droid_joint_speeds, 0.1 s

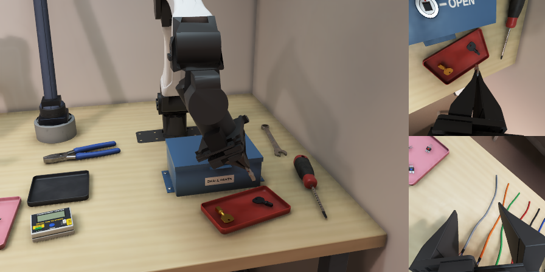R joints -27 -48 155 35 65 112, 304 -302 909, 69 12 -72, 58 -68 45, 75. L joints 3 22 88 63 117 -20, 422 373 900, 14 44 -89, 32 83 46, 2. Camera 1082 146 1283, -88 20 -43, 22 97 0

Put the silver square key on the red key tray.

[0.00, 0.00, 0.00, 0.00, 0.00, 0.00, 0.00, 0.21, 0.16, 0.62, -0.95, 0.52, -0.38, 1.00]
